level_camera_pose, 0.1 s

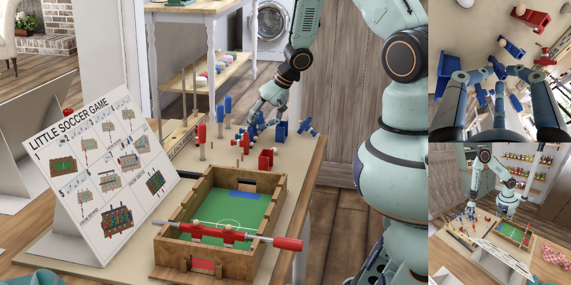R 127 578 1539, -45 88 15, -83 -48 28, 27, tips 0 -21 147, 19 11 147, -19 11 147. Base. Camera 661, -1 39 92, 100 2 0
R532645635455588515417452528027t500500500i500500500m500500500 B500500500

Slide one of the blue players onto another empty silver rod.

R531646635455588515417452528018t500506500i495497500m504497500
